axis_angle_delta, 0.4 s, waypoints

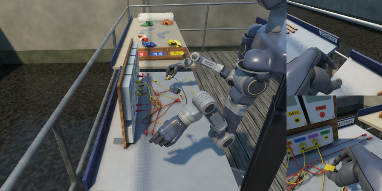R 572 -269 131, 23 62 -75, 95 -31 3, 3, tips 19 34 124, 15 60 125, 7 45 63, -10 43 56, -22 42 51. L 379 460 242, 61 -8 -79, -17 -98 -3, 15, tips 15 -26 124, 15 -68 126, 6 -44 74, -10 -40 66, -21 -39 59. Base. Camera 147 1010 809, 38 -76 -53, -90 -43 -3

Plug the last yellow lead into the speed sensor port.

right position: 7.3 -0.5 1.6; rotation: -0.01 0.00 -1.00 25.6; gripper: 0.0; thumb: 0.2 2.3 -0.9; index: 0.5 -2.3 -1.0; middle: 0.0 0.0 0.0; ring: 0.0 0.0 0.0; little: 0.1 -0.1 0.1
left position: 0.0 0.0 0.0; gripper: 1.3; thumb: 0.0 0.0 0.0; index: 0.0 0.0 0.0; middle: 0.0 0.0 0.0; ring: 0.0 0.0 -0.1; little: -0.1 0.0 -0.1
